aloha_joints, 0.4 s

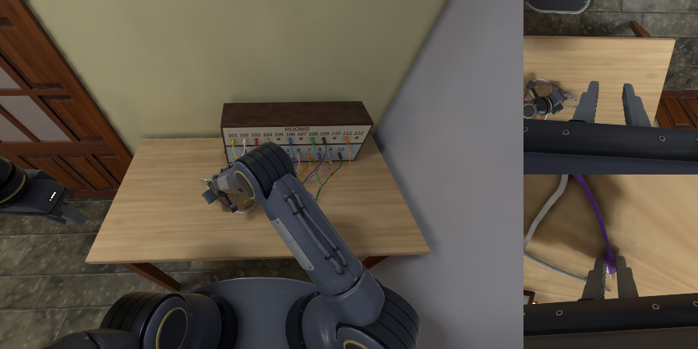R joints -45 78 -16 77 16 9 -20, 523 201 24, 36 35 -87, -71 71 0, 13. L joints -6 -27 -18 110 -26 86 -15, 238 389 382, 10 -1 -99, 4 100 0, 29. Torso joints 586. Base. Head 0 52. Camera 47 3 773, 61 0 -79, 0 -100 0
[-0.098, -0.465, -0.317, 1.912, -0.453, 1.499, -0.270, 0.26, -0.789, 1.369, -0.274, 1.339, 0.288, 0.154, -0.356, 0.12, 0.586, 0.000, 0.000, 0.000, 0.001, 0.909]

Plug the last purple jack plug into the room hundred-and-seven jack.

[-0.098, -0.466, -0.316, 1.913, -0.454, 1.499, -0.269, 0.26, -0.841, 1.167, -0.333, 1.428, 0.274, 0.276, -0.327, 0.00, 0.586, 0.000, 0.000, 0.000, 0.001, 0.909]
